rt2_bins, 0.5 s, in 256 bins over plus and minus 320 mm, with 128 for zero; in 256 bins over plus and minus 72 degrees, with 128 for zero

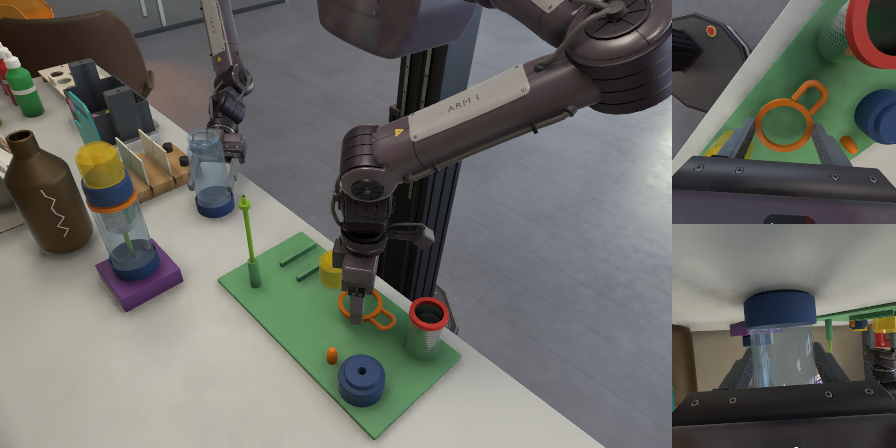R 407 -95 866, 58 74 -34, -79 61 0, 70. L 328 314 847, 0 0 -100, 71 70 0, 72. Base. Camera 668 718 1454, -44 -62 -65, -82 58 1

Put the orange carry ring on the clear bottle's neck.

0 128 128 128 128 128 128 116 128 128 174 128 128 128 101 128 128 128
